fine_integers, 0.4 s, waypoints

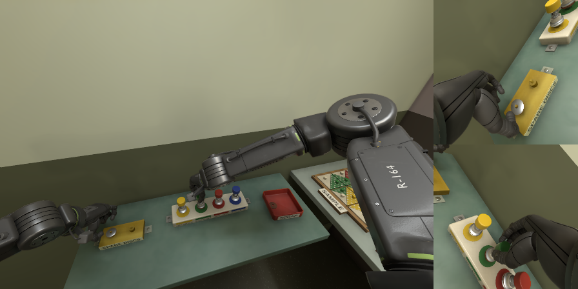R 517 -68 849, -2 -1 -100, 94 33 -2, 17, tips 19 25 104, 20 53 104, 5 56 106, -8 34 48, -18 34 44. L 504 218 817, 0 0 -100, -92 40 0, 23, tips 13 -14 90, 14 -64 92, 5 -37 62, -8 -34 55, -18 -33 50. Base. Camera 139 -22 1318, 79 -22 -56, -27 -96 0
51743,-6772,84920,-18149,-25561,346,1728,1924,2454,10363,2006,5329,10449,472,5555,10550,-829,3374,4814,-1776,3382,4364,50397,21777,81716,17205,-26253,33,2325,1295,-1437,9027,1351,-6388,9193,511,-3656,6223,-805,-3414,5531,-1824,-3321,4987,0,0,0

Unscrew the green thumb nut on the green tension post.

51952,-7071,84957,-7630,-30470,136,530,740,3372,10074,1936,4863,10318,484,4620,10190,-853,3511,4722,-1775,3476,4267,50404,21760,81700,17213,-26259,15,2381,1291,-1384,9077,1348,-6394,9191,514,-3669,6165,-805,-3414,5541,-1812,-3322,4994,-5,-8,-5
